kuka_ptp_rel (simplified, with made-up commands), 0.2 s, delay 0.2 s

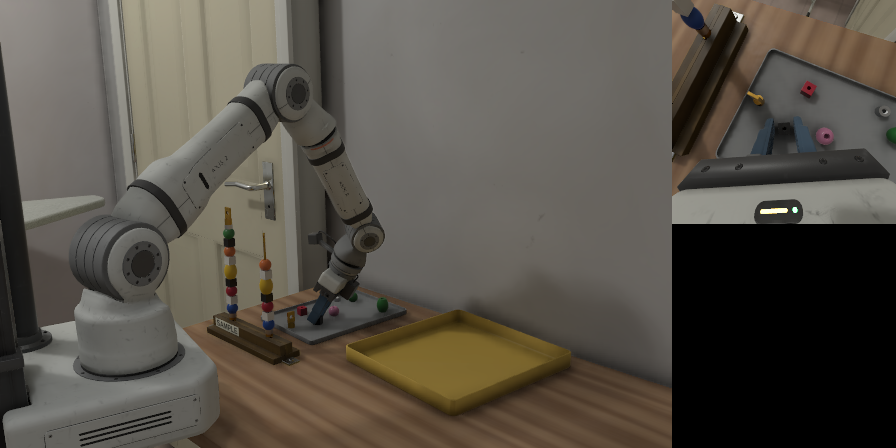R joints -20 53 96 39 50 41, 517 284 26, -33 39 -86, 77 64 0, 27. Torso joints 511. Base. Camera -159 -1109 614, 45 86 -24, 88 -47 -3

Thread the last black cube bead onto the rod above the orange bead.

PTP_REL {A1 0.01, A2 0.04, A3 -0.05, A4 0.01, A5 0.03, A6 -0.01}
GRIP(12.8)
